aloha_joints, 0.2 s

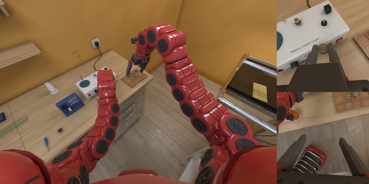R joints 42 30 -37 12 7 -39 -171, 651 11 307, 19 27 -94, 47 -87 -15, 80. L joints 25 14 -24 17 -47 -25 12, 785 236 126, 62 25 -74, 37 -93 -1, 23. Torso joints 792. Camera 160 -2 752, 62 -1 -79, -2 -100 0
[0.442, 0.248, -0.416, 0.305, -0.821, -0.443, 0.204, 0.29, 0.735, 0.517, -0.641, 0.202, 0.125, -0.686, -2.990, 1.00, 0.792]

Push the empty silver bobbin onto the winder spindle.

[0.616, 0.339, -0.405, 0.194, -0.546, -0.393, 0.178, 0.01, 0.735, 0.517, -0.641, 0.203, 0.126, -0.687, -2.990, 1.00, 0.792]
